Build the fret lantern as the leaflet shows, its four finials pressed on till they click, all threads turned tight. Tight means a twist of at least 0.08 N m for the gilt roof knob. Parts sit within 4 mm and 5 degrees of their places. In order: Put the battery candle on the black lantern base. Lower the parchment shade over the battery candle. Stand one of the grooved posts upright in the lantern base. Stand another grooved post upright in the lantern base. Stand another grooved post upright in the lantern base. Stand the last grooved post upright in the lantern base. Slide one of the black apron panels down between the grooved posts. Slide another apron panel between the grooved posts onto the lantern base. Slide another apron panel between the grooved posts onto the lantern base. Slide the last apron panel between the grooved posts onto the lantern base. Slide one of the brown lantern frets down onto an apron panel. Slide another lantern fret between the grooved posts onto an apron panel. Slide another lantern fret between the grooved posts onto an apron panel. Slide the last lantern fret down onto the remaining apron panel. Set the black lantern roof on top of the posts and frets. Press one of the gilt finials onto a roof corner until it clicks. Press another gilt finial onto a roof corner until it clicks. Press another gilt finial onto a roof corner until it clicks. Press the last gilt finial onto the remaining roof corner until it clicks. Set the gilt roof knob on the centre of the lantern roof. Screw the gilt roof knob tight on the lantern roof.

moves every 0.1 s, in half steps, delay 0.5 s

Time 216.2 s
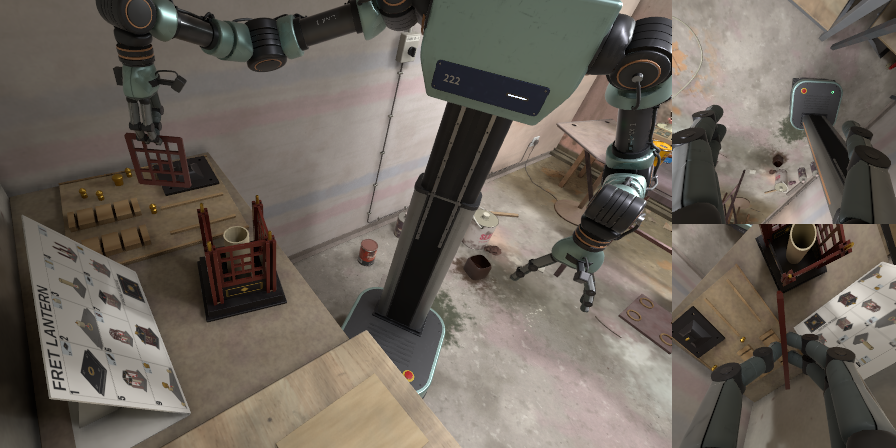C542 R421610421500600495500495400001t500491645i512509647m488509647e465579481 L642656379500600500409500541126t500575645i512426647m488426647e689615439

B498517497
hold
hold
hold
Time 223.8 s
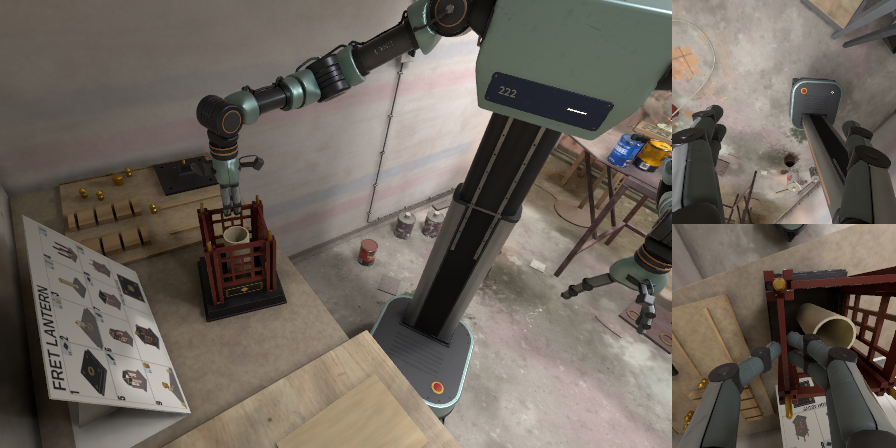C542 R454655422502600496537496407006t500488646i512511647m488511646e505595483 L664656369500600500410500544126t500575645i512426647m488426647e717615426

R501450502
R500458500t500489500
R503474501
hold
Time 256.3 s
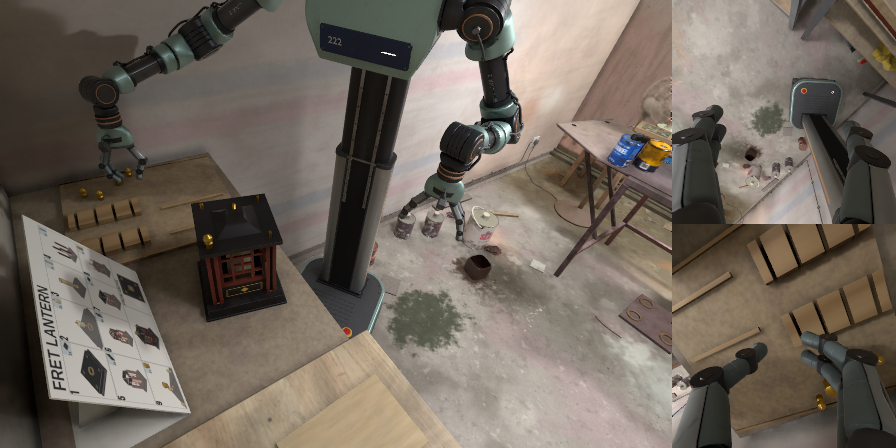C542 R368674470510599488401508488037t500473646i512526646m488526647e413596534 L579656425500600500407500536126t500575645i512426647m488426647e627615486

R478536570510502510500
R490524547508498507500
R496512525
R500504512
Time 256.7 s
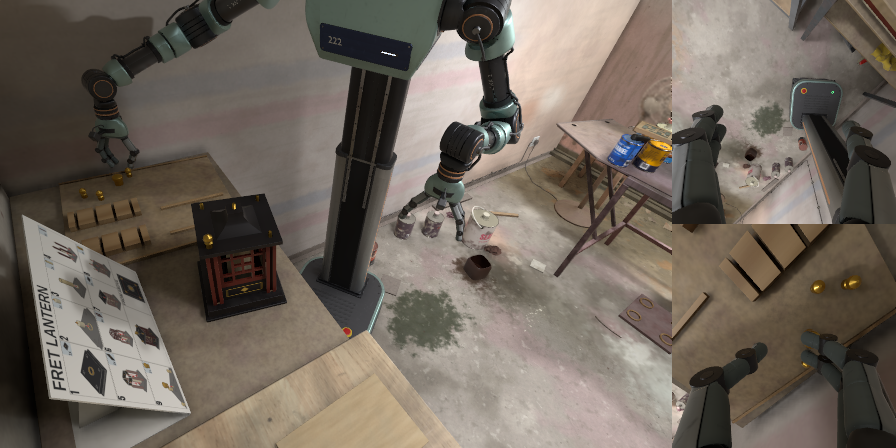C542 R352681493501600493401502513037t500473646i512526646m488526647e410590540 L579656425500600500407500536126t500575645i512426647m488426647e627615486

hold
hold
hold
hold
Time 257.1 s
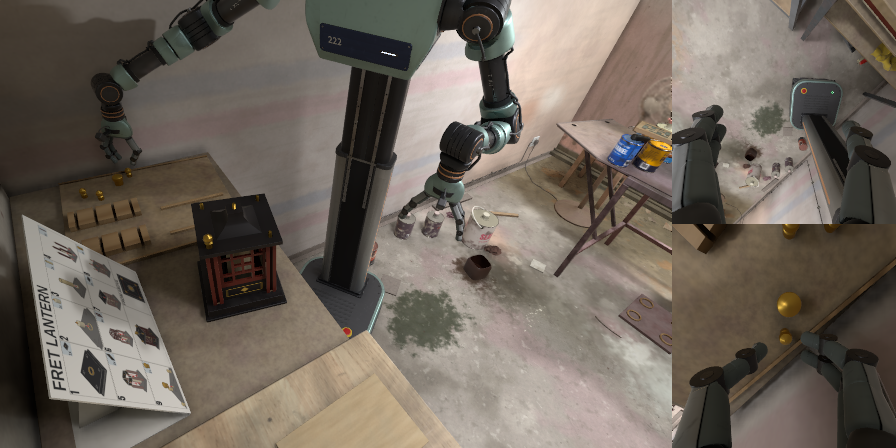C542 R347688506495600500401495514037t500473646i512526646m488526647e411591541 L579656425500600500407500536126t500575645i512426647m488426647e627615486

R504498500
hold
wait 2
R503512501501500502500
R504528500
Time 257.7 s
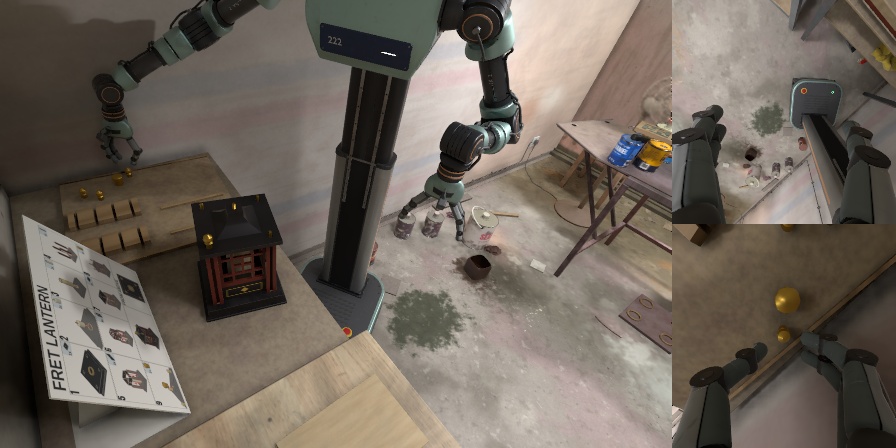C542 R347688507494600500401494514037t500473646i512526646m488526647e412592541 L579656425500600500407500536126t500575645i512426647m488426647e627615486

R503536498
R502534499t500504500i500496500m500496500
R503532501t500505500m500495500
R503528501t500505500i500496500m500495500
R501516502t500505500i500496500m500495500
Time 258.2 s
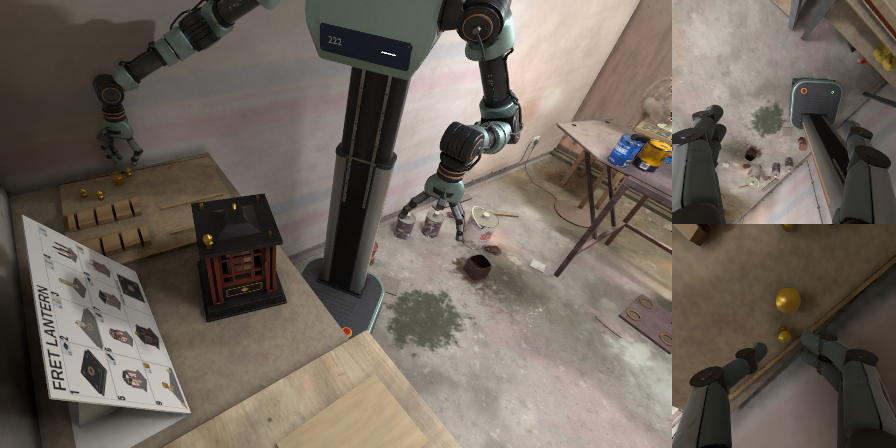C542 R347689507494600501401494514037t500473646i512526646m488526647e412592540 L579656425500600500407500536126t500575645i512426647m488426647e627615486

R501504502t500505500i500496500m500495500
Rt500505500i500496500m500495500
Rt500505500i500496500m500495500
Rt500505500i500496500m500495500
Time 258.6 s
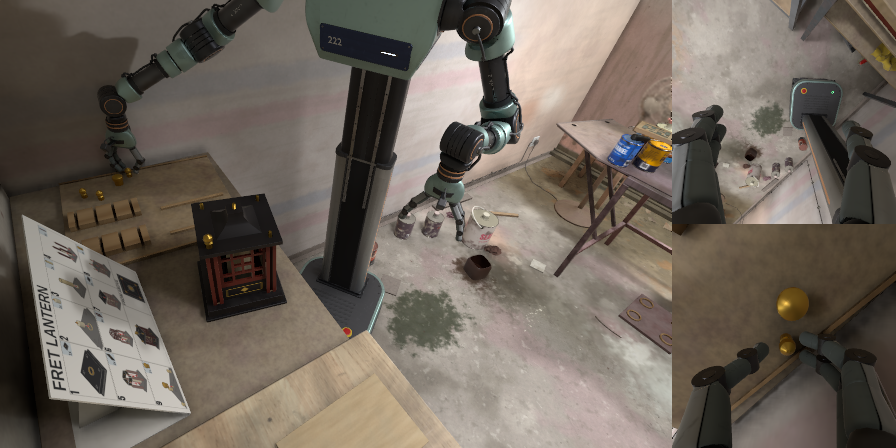C542 R348697506494600501401494514031t500476646i512524646m488524647e414598533 L579656425500600500407500536126t500575645i512426647m488426647e627615486

Rt500505500i500496500m500495500
Rt500505500i500496500m500495500
Rt500505500i500496500m500495500
Rt500505500i500496500m500495500
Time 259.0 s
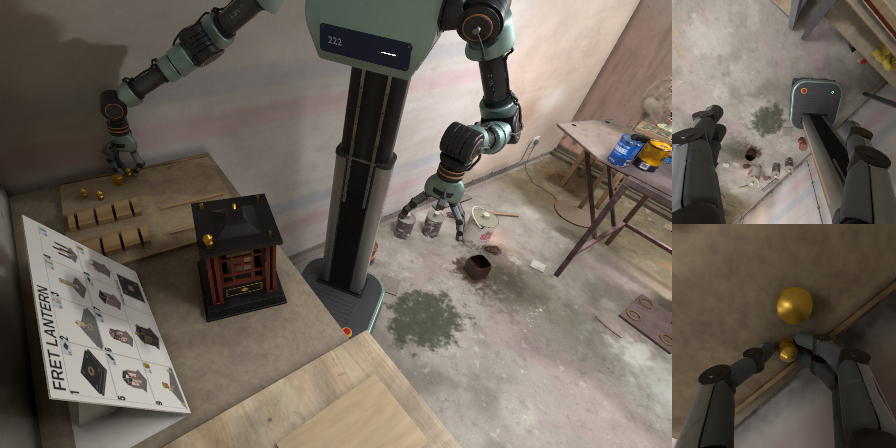C542 R348700507494600501401494514020t500481646i512520646m488518647e414599530 L579656425500600500407500536126t500575645i512426647m488426647e627615486

Rt500502499i500499499m500498499
Rt500505497i500496498m500496498
Rt500509495i500493497m500494497
R503494501t500511495i500492497m500493497
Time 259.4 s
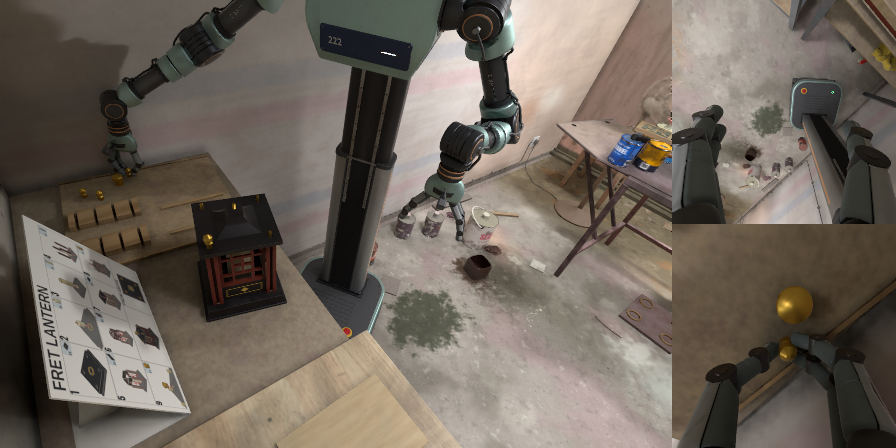C542 R348700507494600501401494514010t500487646i512515646m488513647e414599530 L579656425500600500407500536126t500575645i512426647m488426647e627615486

R502478499i500491497
R502458499500498500500t500509496
R509444488501488497500
R521438472500474496500
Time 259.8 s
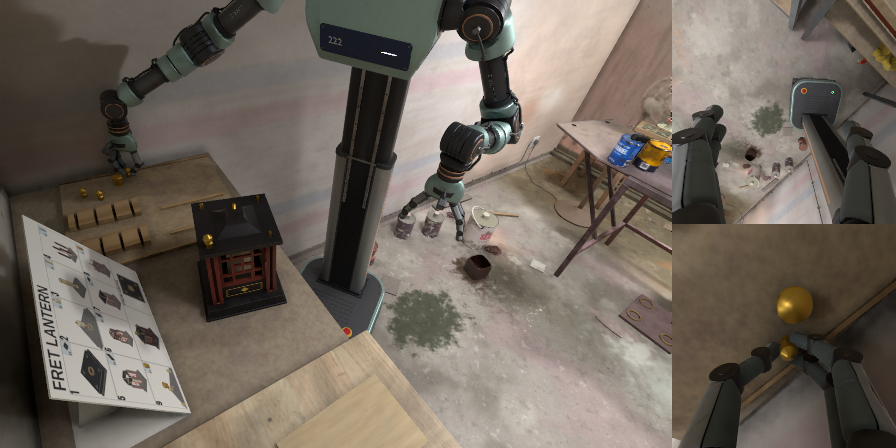C542 R348700507494600501401494514006t500489646i512514646m488510647e414599530 L579656425500600500407500536126t500575645i512426647m488426647e627615486

R532436447499454494500
R543440427498438492500
R548442412497428490500
R549446409496424489500
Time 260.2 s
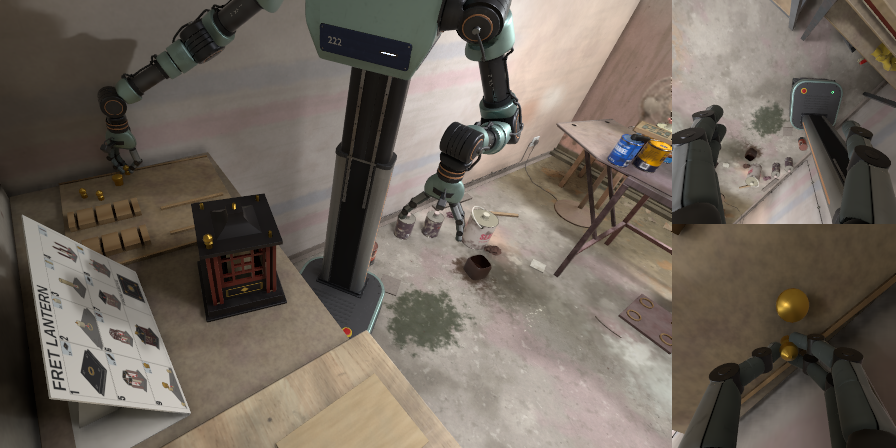C542 R347695506493600501401493514004t500491645i512514646m488510646e414597535 L579656425500600500407500536126t500575645i512426647m488426647e627615486

R544454419497432490500
R537464432498444492500
R528474452499458494500
R520482467498472497500
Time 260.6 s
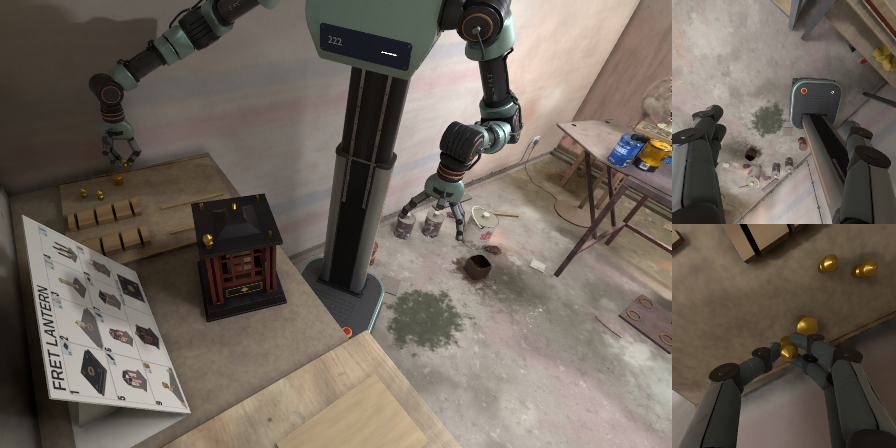C542 R354683496497600499402497483004t500490645i512514646m488510646e411591541 L579656426500600500407500536126t500575645i512426647m488426647e627615486

R512490484499486498500
hold
hold
hold
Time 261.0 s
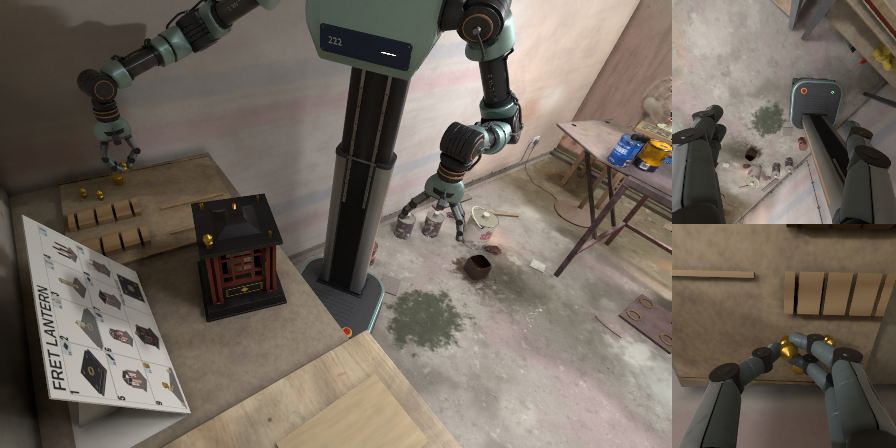C542 R363673478505600498422503437004t500491645i512514646m488510646e411592537 L579656425500600500407500536126t500575645i512426647m488426647e627615486

hold
hold
B500500503
B500499511
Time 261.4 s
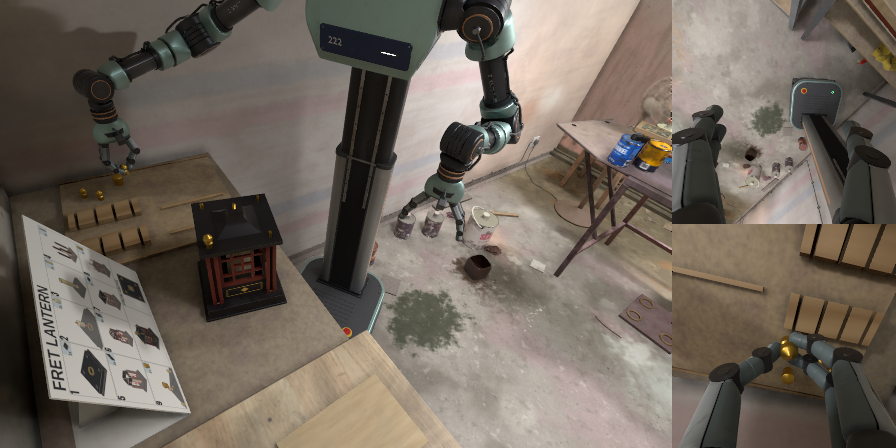C542 R366671473507600498432504427004t500491645i512514646m488510646e411594534 L579656425500600500407500536126t500575645i512426647m488426647e627615487

B500497523
B501495535
B501494545
R501498502 B501494555
B502493563
B502492570
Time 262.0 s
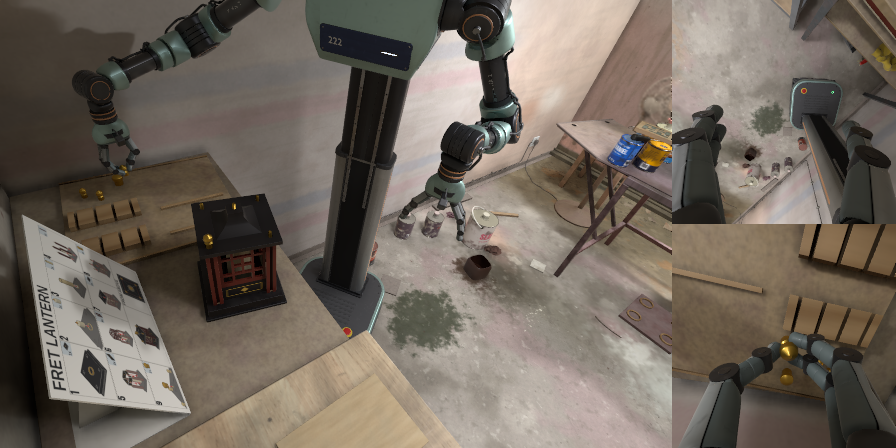C542 R366671471507600498432504427004t500491645i512514646m488510646e411594532 L580656426500600500406500534126t500575645i512426647m488426647e627615488

B502491574
B502491578
B502491580
B502491577
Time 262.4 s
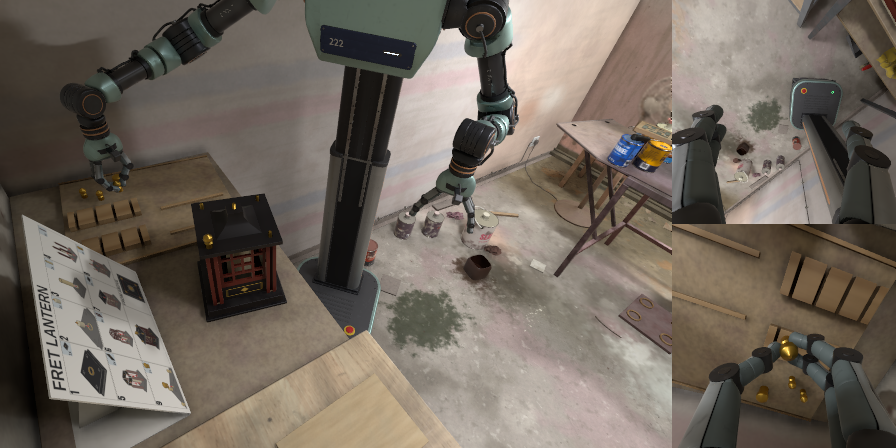C542 R370671450508600499442504418004t500491645i512514646m488510646e407594516 L588656433500600500402500522126t500575645i512426647m488426647e627615500

B502491572
B502492568
B501493563
B501494553
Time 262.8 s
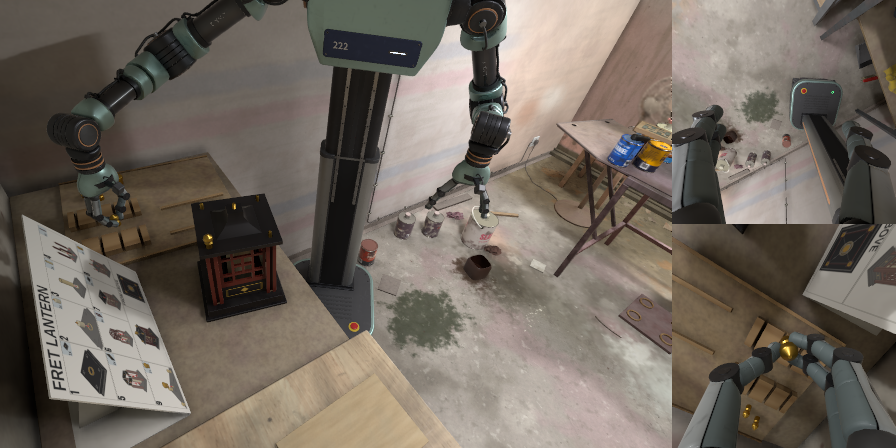C542 R385671416507600501461504408004t500491645i512514646m488510646e406594488 L601656446500600500400500500126t500575645i512426647m488426647e624615521

B501495544
B501496532
B500498520
B500499508
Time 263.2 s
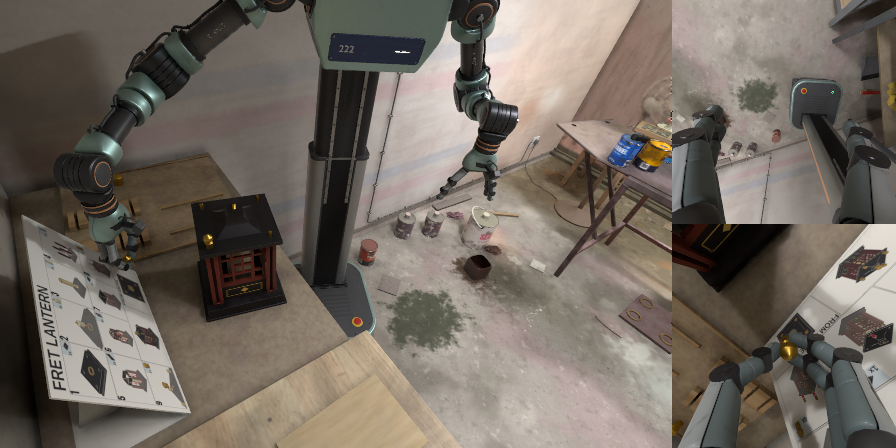C542 R406671385507600503483504402004t500491645i512514646m488510646e411594461 L611656463500600500402500478126t500575645i512426647m488426647e617615540

hold
hold
R523488491498496501500
R549478481498492501500
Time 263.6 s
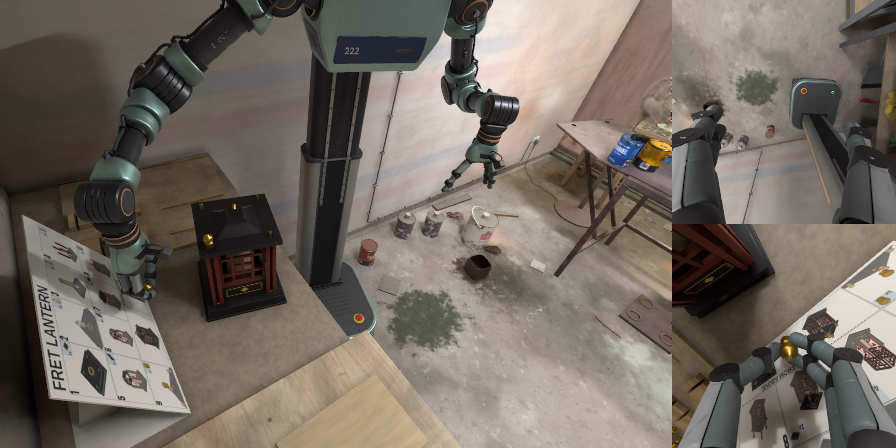C542 R422671370506600504496504400004t500491645i512514646m488510646e417594445 L615656474500600500406500465126t500575645i512426647m488426647e610615551

R576468472498486501500
R594460471497482502500
R607450477496480500500
R610446490496478500500
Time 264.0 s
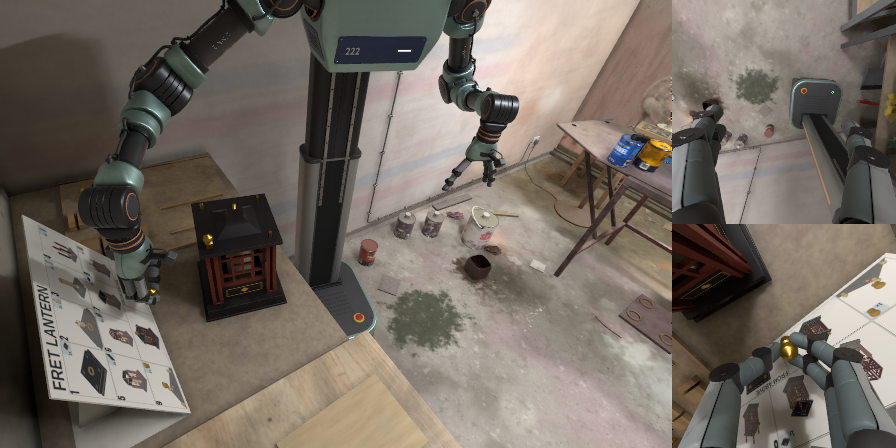C542 R424671368506600504498504400004t500491645i512514646m488510646e418594443 L615656475500600500407500464126t500575645i512426647m488426647e609615552

R607444510494474501500t500508497i500490496
R605440530494472501500
R593442553497472502500
R581444573497472502500
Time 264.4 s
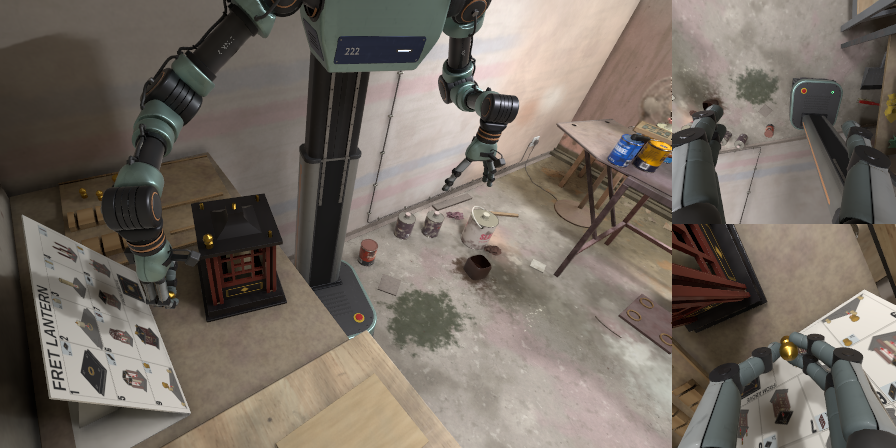C542 R438665362505600502507502400004t500491645i512514646m488510646e425599440 L615656475500600500407500464126t500575645i512426647m488426647e609615552

R566450591496474500500
R552456602496476500500
R538466605497478499500
R524476597498482501500
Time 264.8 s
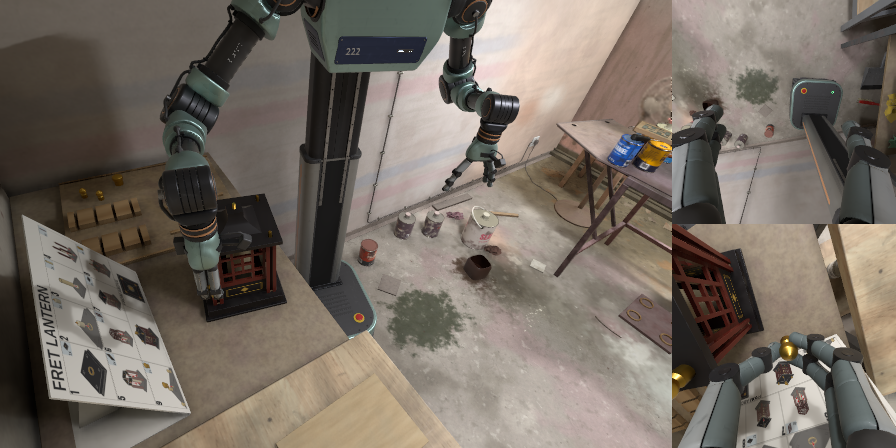C542 R461654363504600499525498403004t500490645i512513646m488509646e433605439 L615656475500600500407500464126t500575645i512426647m488426647e609615552

R516490579500488500500
R509500552500492500500
R504504523
R502502508
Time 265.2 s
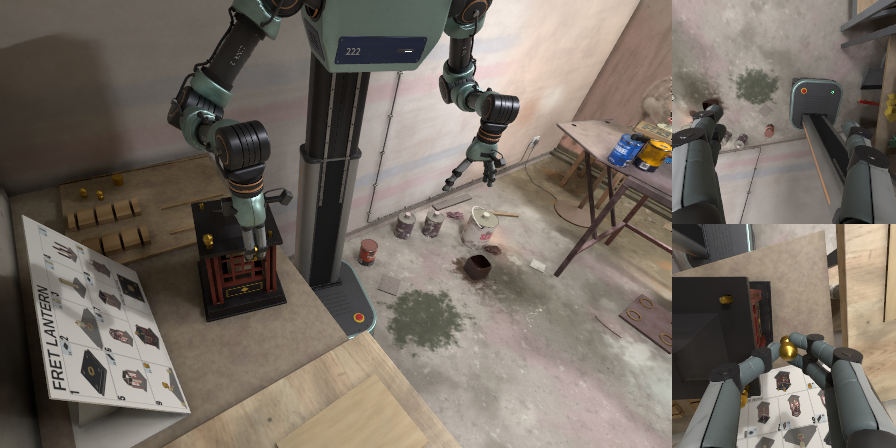C542 R476643381503600496544495410004t500490645i512513646m488509646e432609447 L615656475500600500407500464126t500575645i512426647m488426647e609615552

hold
hold
hold
hold
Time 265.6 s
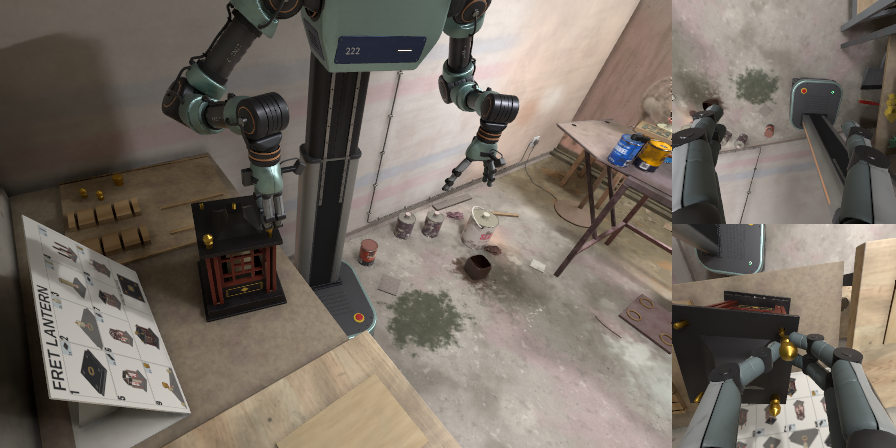C542 R480640398503600494552494415004t500490645i512513646m488509646e427608455 L615656475500600500407500464126t500575645i512426647m488426647e609615552

hold
hold
R498502501t500509496m500495498
R498506501502500499500
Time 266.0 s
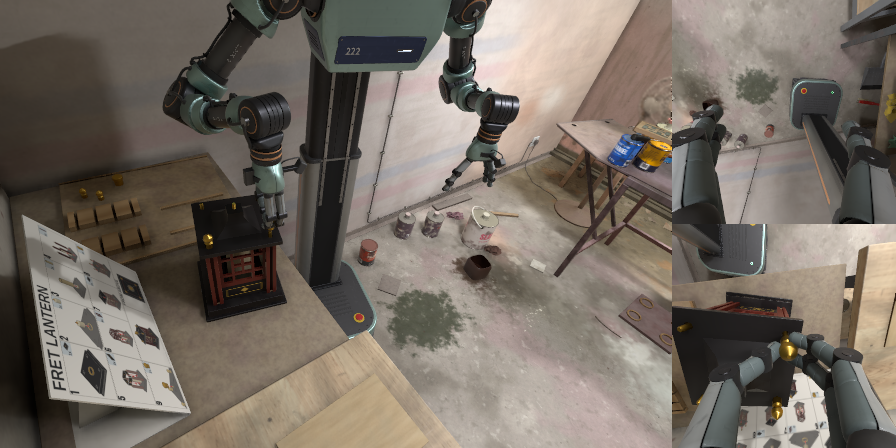C542 R481641398503600495553494415004t500490645i512513646m488509646e427608456 L615656475500600500407500464126t500575645i512426647m488426647e609615552

R499508503
R499508503
R499510503
R499510503
R499508503
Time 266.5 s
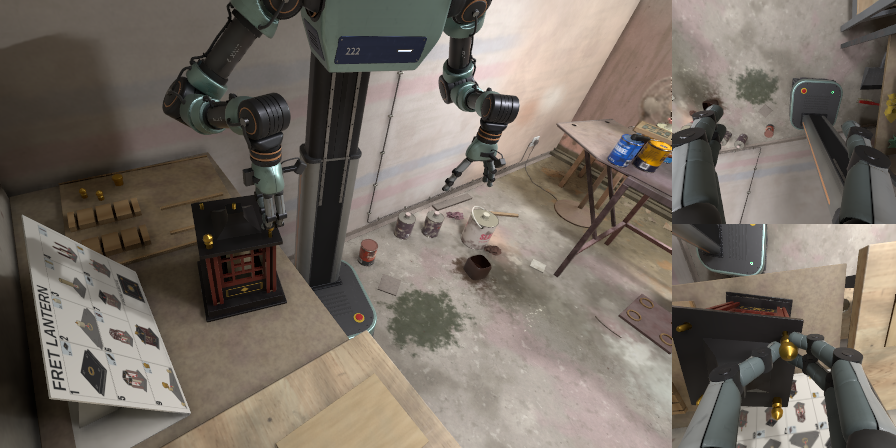C542 R480641398503600495553494415004t500490645i512513646m488509646e427608456 L615656475500600500407500464126t500575645i512426647m488426647e609615552

R499508503
R501508502
R501508502
hold
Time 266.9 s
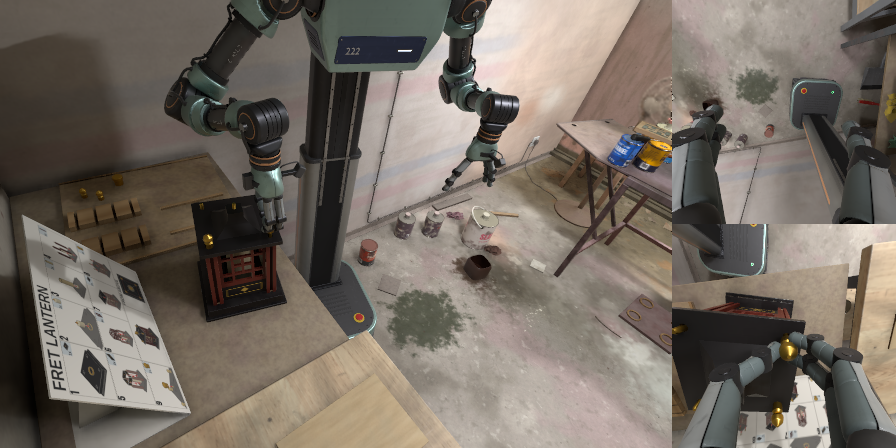C542 R480644398503600496553495415004t500490645i512513646m488509646e427609457 L615656475500600500407500464126t500575645i512426647m488426647e609615552

R499500503
hold
hold
R499502503t500515493i500487495m500491497
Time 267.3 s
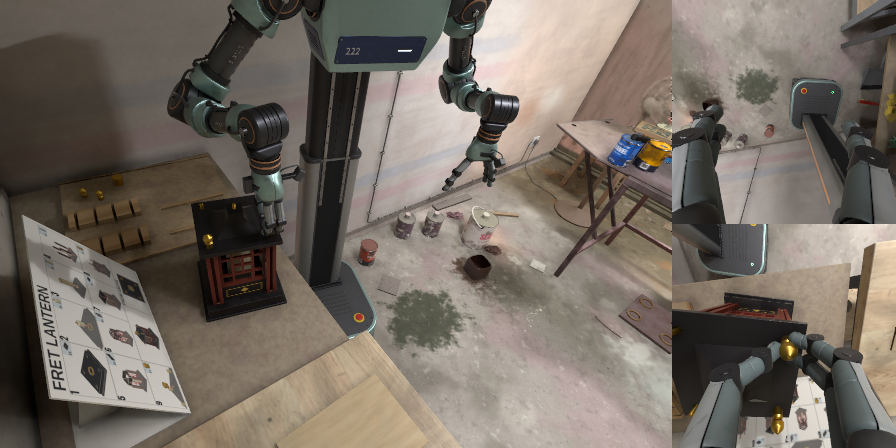C542 R480646398503600496553494415004t500490645i512513646m488509646e428610458 L615656475500600500407500464126t500575645i512426647m488426647e609615552

R499506503t500520489i500482492m500487494
R499512503501500502500
R498514501i500481492m500487495
R498516501t500519489i500484493m500489495
R497516499i500484494m500492497
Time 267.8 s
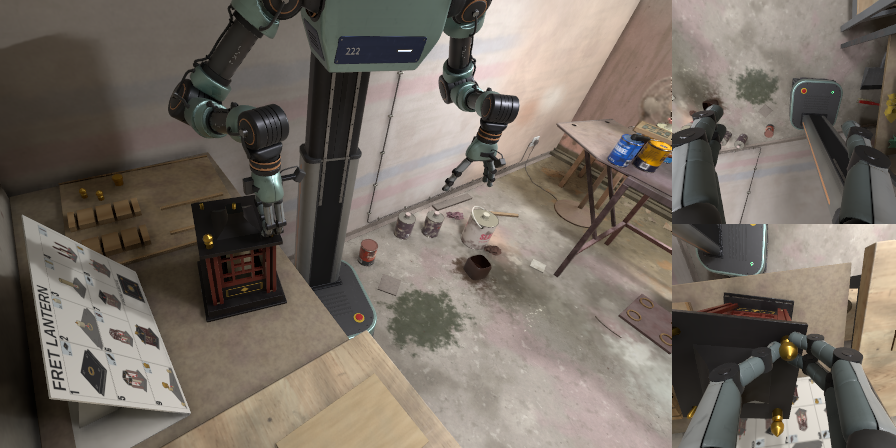C542 R480646398503600495553494415004t500490645i512513646m488509646e428610458 L615656475500600500407500464126t500575645i512426647m488426647e609615552

R496518500m500491496
R496520500
hold
hold
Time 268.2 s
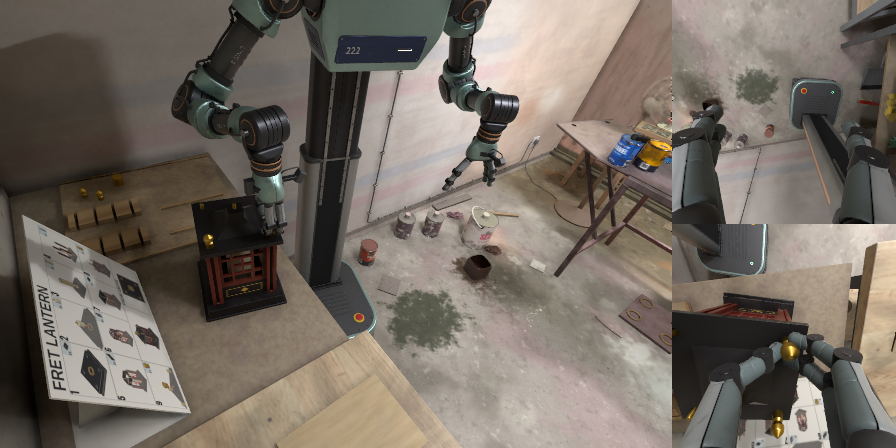C542 R481647399503600495553494415000t500492644i512513645m488503643e430611459 L615656475500600500407500464126t500575645i512426647m488426647e609615552

hold
R498500497501500502500
R496500498
R496494498501500502500
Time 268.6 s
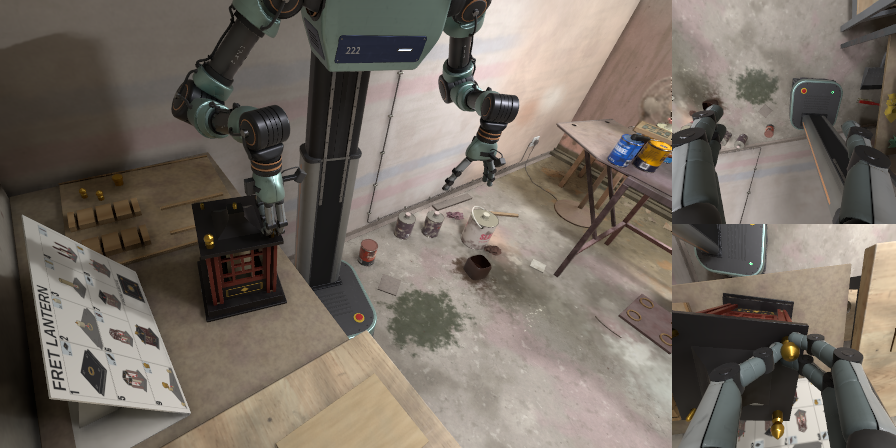C542 R481647399504600495553494416000t500493644i512513645m488503643e429611459 L615656476500600500407500464126t500575645i512426647m488426647e609615552

R497486502
R497486502
hold
hold
hold
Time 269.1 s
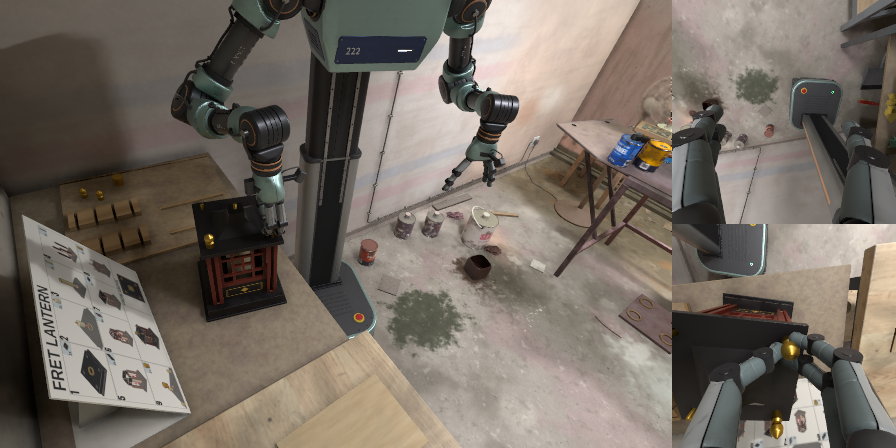C542 R481647398504600495553494416000t500493644i512513646m488503643e429611459 L615656475500600500407500464126t500575645i512426647m488426647e609615552

R499502503t500514493i500487495m500493497
R499506503t500505498i500495499m500498499
Rt500499500i500501500m500501500
Rt500498500i500502500m500502500
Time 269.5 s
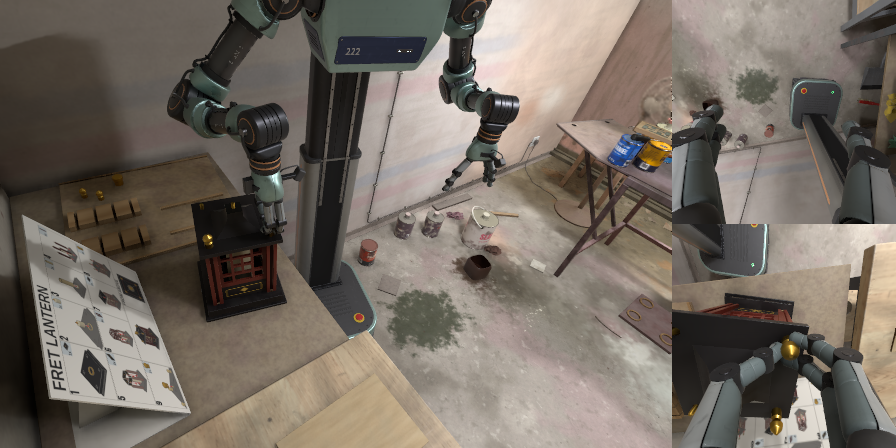C542 R480645398504600496553495415000t500493644i512514646m488503643e428610458 L615656475500600500407500464126t500575645i512426647m488426647e609615552

Rt500497500i500502500m500504500
R499496503t500497499i500502499m500505500
Rt500489500i500508499m500515501
R501496502t500489501i500509500m500518503
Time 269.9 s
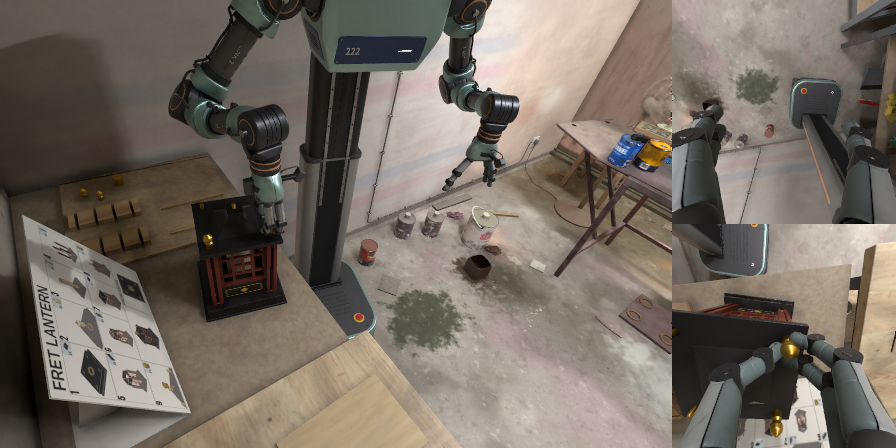C542 R481646398504600496553495416000t500492644i512514646m488503644e429610458 L615656475500600500407500464126t500575645i512426647m488426647e609615552

R501496502i500507500m500516502
R499492503i500500501m500506502
R499474503i500496500
R499456498t500495500i500501500m500503500
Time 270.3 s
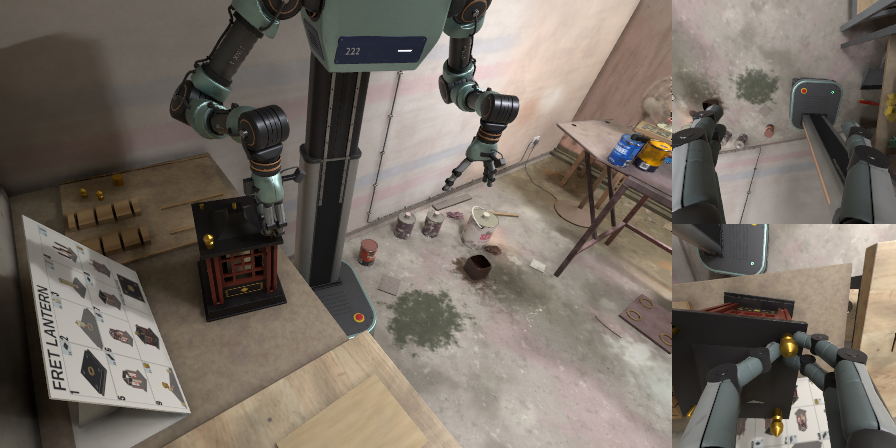C542 R480646398503600496553495416007t500488644i512518647m488506644e429611458 L615656475500600500407500464126t500575645i512426647m488426647e609615552

R498450480500496500500t500495500
R494456457500488500500i500503500
R485472423502478499500m500502500
R475488392501466497500
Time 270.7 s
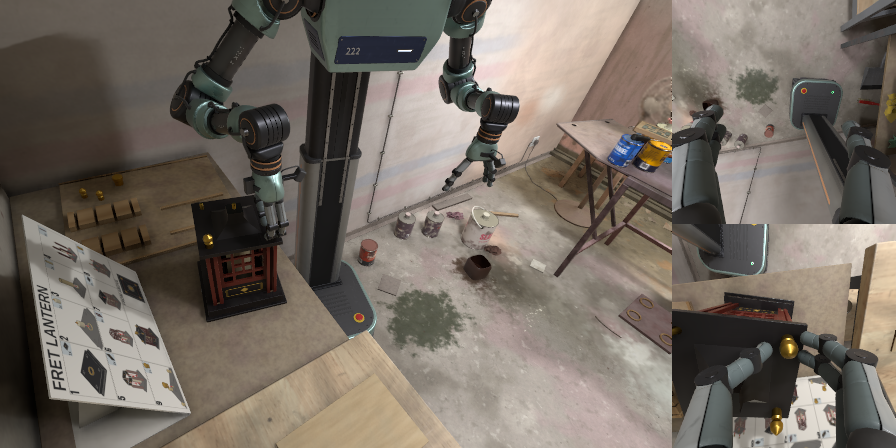C542 R480645398503600496553495416029t500478645i512526646m488523646e429611458 L615656475500600500407500464126t500575645i512426647m488426647e609615552

R456506384502458496500
R435518392501452497500
R411530418500448496500
R393542451498448497500
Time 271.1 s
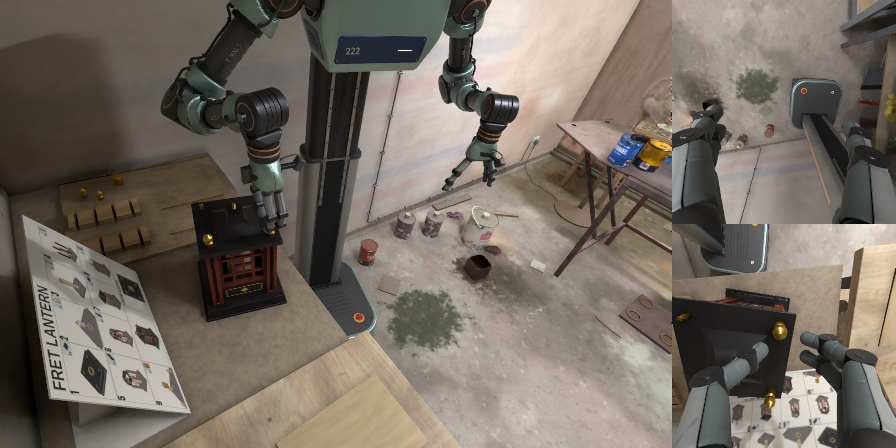C542 R480636394503600496556495418035t500473645i512526646m488525646e428607450 L615656475500600500407500464126t500575645i512426647m488426647e609615552

R385552485498452497500
R384562511498456497500
R394570529499462498500
R405578536500468500500
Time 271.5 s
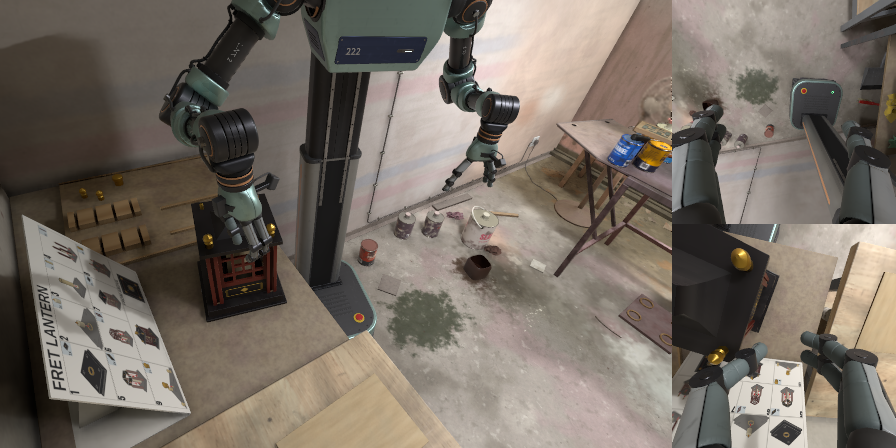C542 R471637370506600500578495437036t500473645i512526646m488526646e432603437 L615656475500600500407500464126t500575645i512426647m488426647e609615552

R427582533500478500500
R449580527499486498500
R473564518500492500500
R491540508
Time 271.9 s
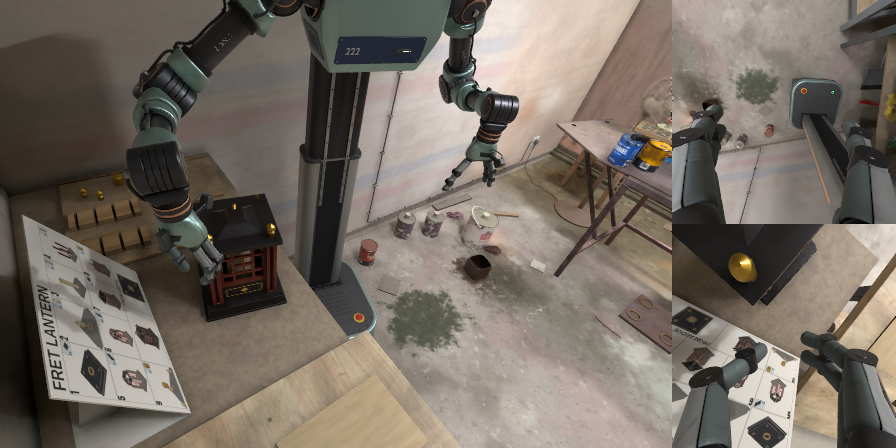C542 R448648365509600502594492468036t500473645i512526646m488526646e419593439 L615656475500600500407500464126t500575645i512426647m488426647e609614553

R500518504
hold
hold
hold
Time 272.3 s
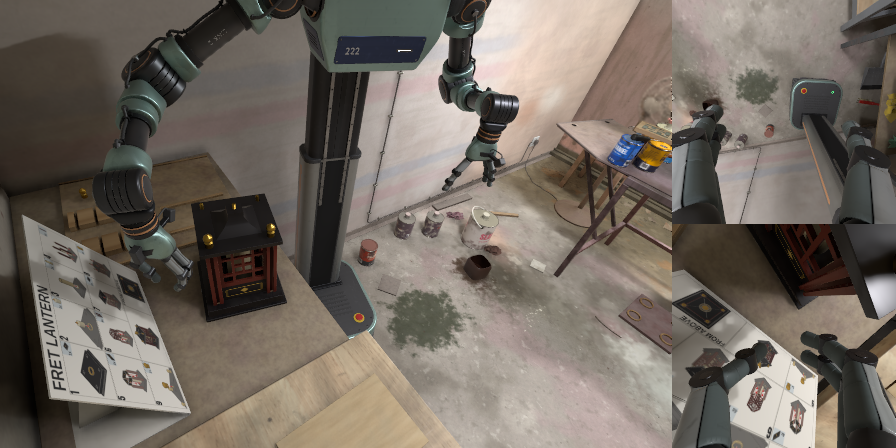C542 R432665371510599504598491485036t500473645i512526646m488526646e414591445 L615656475500600500407500464126t500575645i512426647m488426647e609615552

B500500499
R501498502 B499499493
B499498482
B498497468
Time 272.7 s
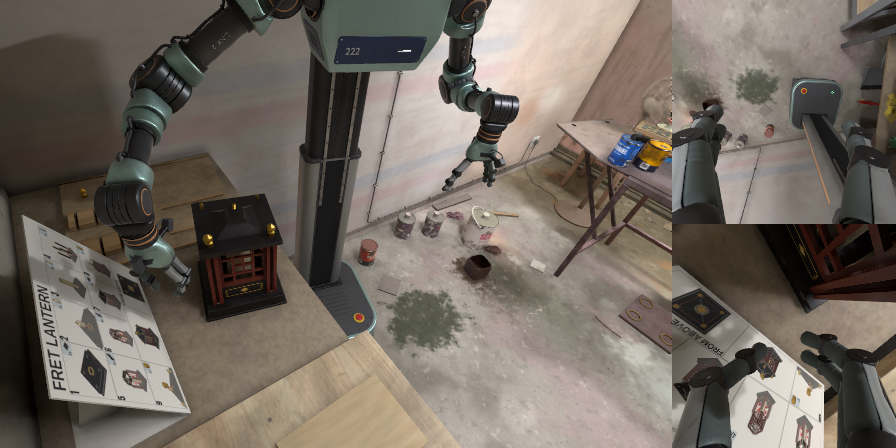C542 R430671372509599505599491487036t500473645i512526646m488526646e416594446 L615656475500600500407500464126t500575645i512426647m488426647e609615552

B496496455
B495495445
B495494437
B494493430
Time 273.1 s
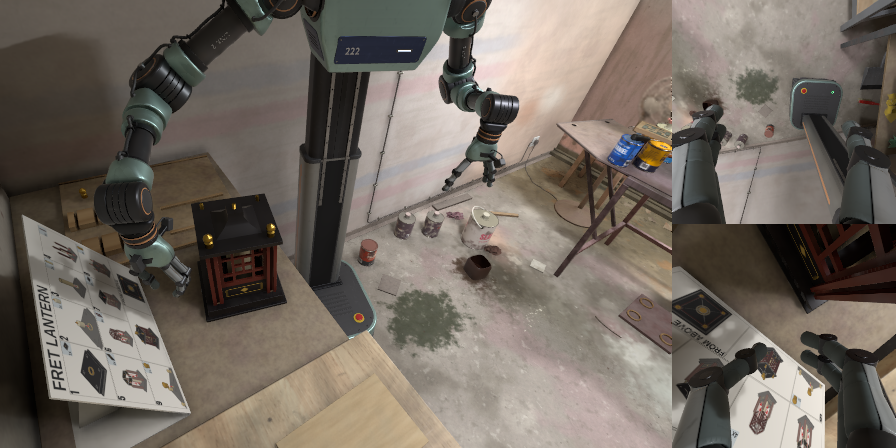C542 R429671372509599505599492486036t500473645i512526646m488526646e416594447 L615656474500600500407500464126t500575645i512426647m488426647e610615552

B494493426
B494493423
B494493424
B494493427
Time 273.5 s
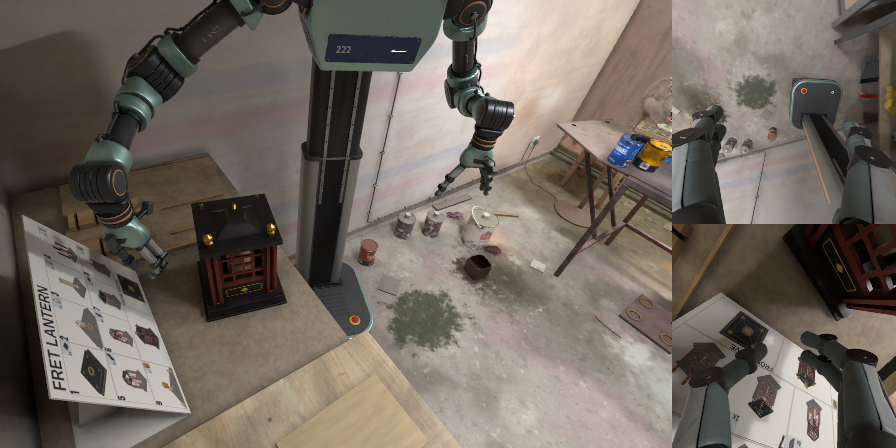C542 R411671386510599503596492474036t500473645i512526646m488526646e407594461 L607656464500600500403500476126t500575645i512426647m488426647e612615542

B494494435
B495494443
B496495451
B497497464
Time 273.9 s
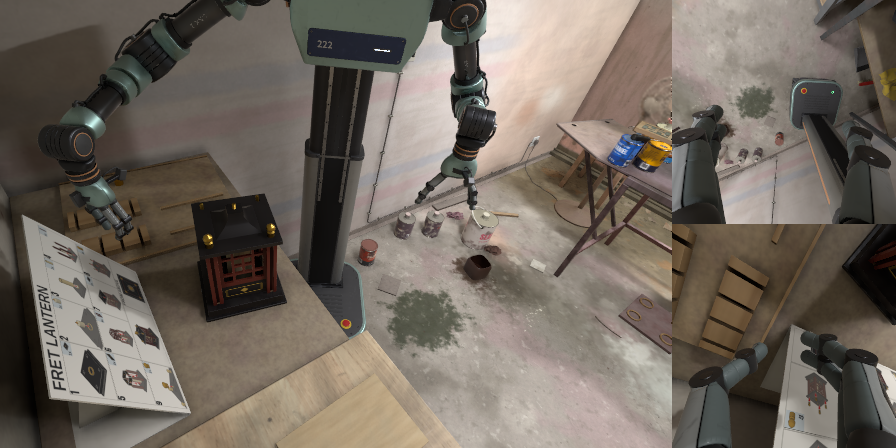C542 R382671415510599501588491454036t500473645i512526646m488526646e395594489 L591656449500600500400500498126t500575645i512426647m488426647e613615523

B498498476
B499499489
hold
hold
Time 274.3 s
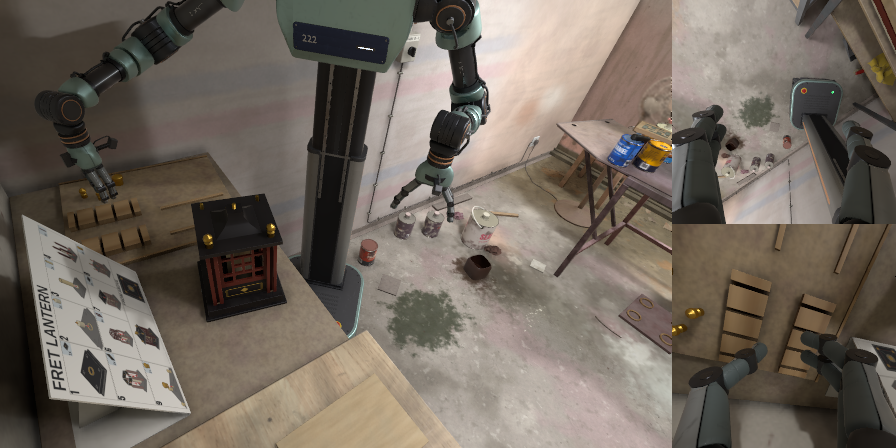C542 R362671447510599499577491437036t500473645i512526646m488526646e389594517 L573656438500600500402500518126t500575645i512426647m488426647e609615507

hold
hold
hold
R485508513498494501500
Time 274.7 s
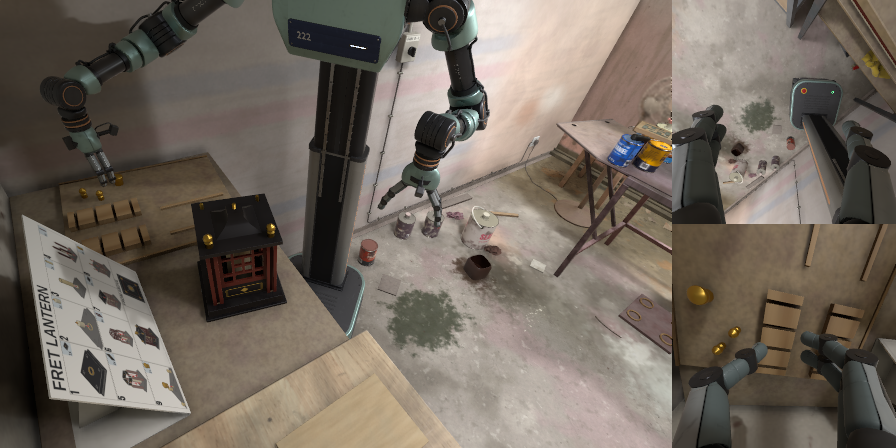C542 R356671460510599498572491431036t500473645i512526646m488526646e389594528 L566656435500600500403500526126t500575645i512426647m488426647e608615500

R467518526498486504500
R448532542498478504500
R439542551497474506500
R440550553497474506500
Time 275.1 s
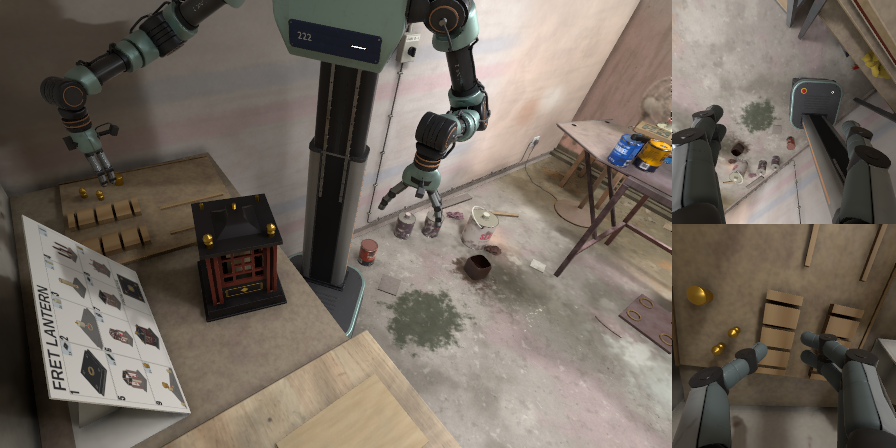C542 R357671460510599498572491431036t500473645i512526646m488526646e389594528 L567656435500600500403500526126t500575645i512426647m488426647e608615501

R449550548497478506500
R468544532498484504500
R485534518499490503500
R495518507
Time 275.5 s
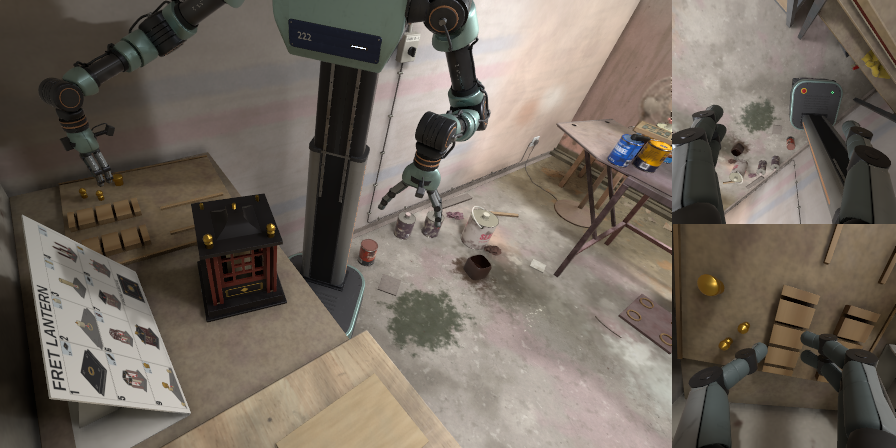C542 R350675464509600498578492438036t500473645i512526646m488526646e389594528 L567656435500600500403500526126t500575645i512426647m488426647e608615501

hold
hold
hold
hold
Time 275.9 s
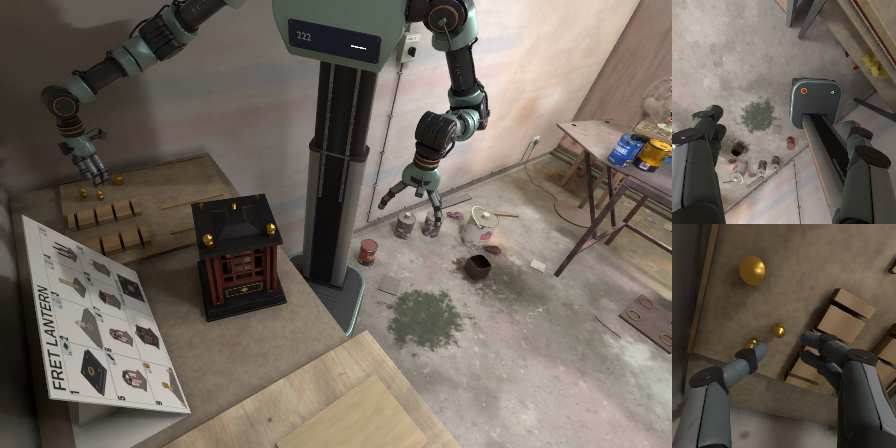C542 R339686474506600497587493452036t500473645i512526646m488526646e390596524 L566656435500600500403500526126t500575645i512426647m488426647e608615501

hold
R501512502
R501526502
R503534501501502502500
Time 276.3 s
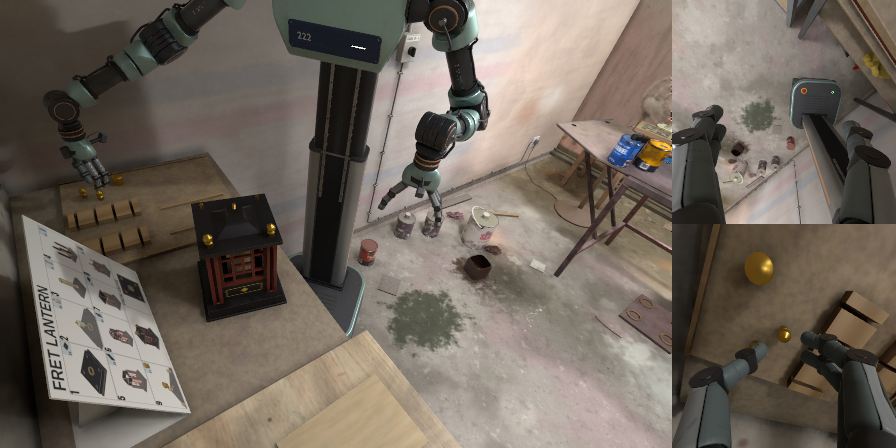C542 R338689475506600497588494453036t500473645i512526646m488526646e391597522 L567656435500600500403500526126t500575645i512426647m488426647e608615501

R503532501t500504500i500496500m500497500
R501530502i500495500m500496500
R501526502t500504500m500496500
R501516502t500504500i500495500m500496500
Rt500504500i500495500m500496500
